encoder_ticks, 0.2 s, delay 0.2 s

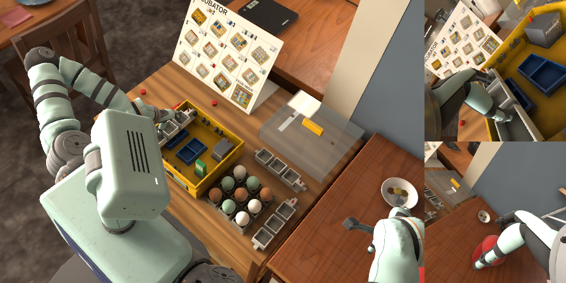R joints 54 129 -32 116 135 -71 40, 379 -411 1232, 0 0 -100, 100 0 0, 81, tips 13 -10 103, 18 89 104, 3 90 105. L joints 72 89 -95 137 46 -64 109, 394 284 921, 1 1 -100, -100 0 -1, 70, tips 13 1 105, 18 -82 106, 3 -82 105. Torso joints 279. Base. Camera -65 -332 1999, 40 37 -84, 67 -74 0
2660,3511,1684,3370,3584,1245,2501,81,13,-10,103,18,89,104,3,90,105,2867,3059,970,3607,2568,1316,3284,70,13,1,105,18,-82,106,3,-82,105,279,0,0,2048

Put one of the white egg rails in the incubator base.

2660,3512,1684,3371,3584,1245,2501,81,13,-10,103,18,89,104,3,90,105,2854,3055,969,3602,2549,1322,3291,55,14,-18,105,18,-70,107,3,-76,105,279,0,0,2048
